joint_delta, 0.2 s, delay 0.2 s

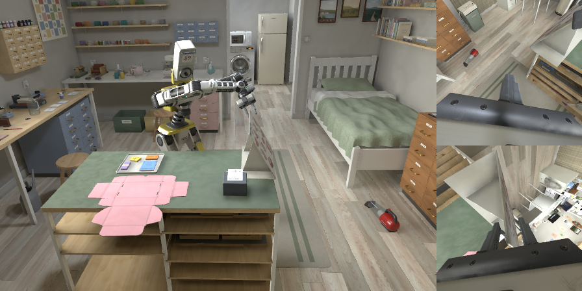R joints 114 -20 -113 48 -100 78 130, 600 95 1057, 70 -22 -68, 67 56 50, 39. L joints 139 86 -119 133 -107 72 -150, 430 321 1055, 71 0 -71, -24 -94 -24, 0. Torso joints 358. Base. Camera 1763 -1339 1704, -65 63 -42, 71 71 -3

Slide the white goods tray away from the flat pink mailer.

R569505543564528556529510 B500500500
